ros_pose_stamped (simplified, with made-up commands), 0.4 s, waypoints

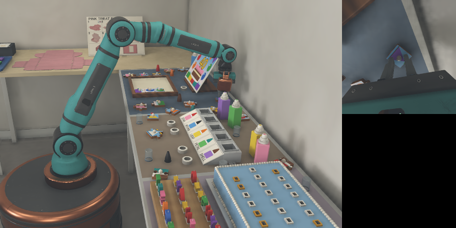R 834 -255 33, 0 0 -100, 78 -63 0, 27. Base. Camera -400 -1533 710, 52 74 -41, 82 -57 2
pose: {position: {x: 0.8344, y: -0.2547, z: 0.0334}, orientation: {x: 0.902, y: 0.433, z: 0.000, w: 0.000}}
gripper: {position: 0.0270}
base: {forward: 0.0000, left: 0.0000, turn_left: 0.000}

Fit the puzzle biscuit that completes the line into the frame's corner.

pose: {position: {x: 0.8339, y: -0.2548, z: 0.0266}, orientation: {x: 0.902, y: 0.433, z: 0.000, w: 0.000}}
base: {forward: -0.0001, left: 0.0002, turn_left: 0.000}
